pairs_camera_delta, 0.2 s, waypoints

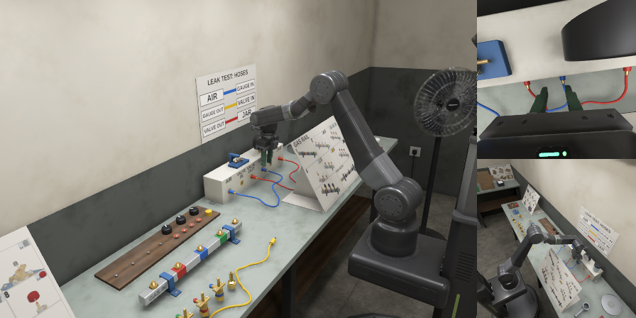R 127 13 1654, -2 90 43, 63 -32 71, 34. Base. Camera 742, -5 -92 -38

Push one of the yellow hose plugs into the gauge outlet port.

position x=+0 y=+10 z=-50 rotation rx=+1.0 ry=+7.7 rz=+3.5 | base forward=+0 left=+0 turn_left=+0.0
